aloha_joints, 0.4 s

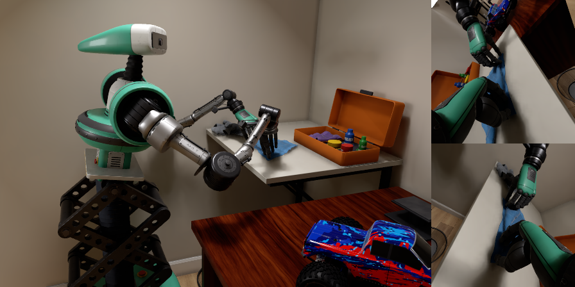R joints 59 34 -38 98 68 -76 -37, 573 -94 19, 21 -3 -98, 28 96 3, 28, tips 15 25 124, 21 68 125, 4 68 126, -12 69 121, -28 71 109. L joints 50 20 -23 97 56 -86 -49, 582 88 20, 28 2 -96, -20 98 -4, 19, tips 15 -30 124, 21 -63 125, 4 -65 125, -12 -63 122, -28 -65 110. Torso joints 189. Base. Camera -102 -1298 498, 33 89 -31, 94 -35 1
[0.879, 0.355, -0.399, 1.688, 0.978, -1.506, -0.863, 0.19, 0.015, -0.030, 0.124, 0.021, -0.063, 0.125, 0.004, -0.065, 0.125, -0.012, -0.063, 0.122, -0.028, -0.065, 0.110, 1.026, 0.593, -0.670, 1.705, 1.192, -1.333, -0.639, 0.29, 0.015, 0.025, 0.124, 0.021, 0.068, 0.125, 0.004, 0.068, 0.126, -0.012, 0.069, 0.121, -0.028, 0.071, 0.109, 0.189, 0.000, 0.000, 0.000]

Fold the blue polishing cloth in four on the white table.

[0.879, 0.355, -0.400, 1.682, 0.979, -1.503, -0.868, 0.22, 0.015, -0.029, 0.124, 0.021, -0.065, 0.125, 0.004, -0.065, 0.125, -0.012, -0.065, 0.122, -0.028, -0.067, 0.110, 1.022, 0.592, -0.671, 1.702, 1.190, -1.329, -0.642, 0.29, 0.015, 0.026, 0.124, 0.021, 0.068, 0.125, 0.004, 0.068, 0.126, -0.012, 0.069, 0.121, -0.028, 0.071, 0.109, 0.189, 0.000, 0.000, 0.000]
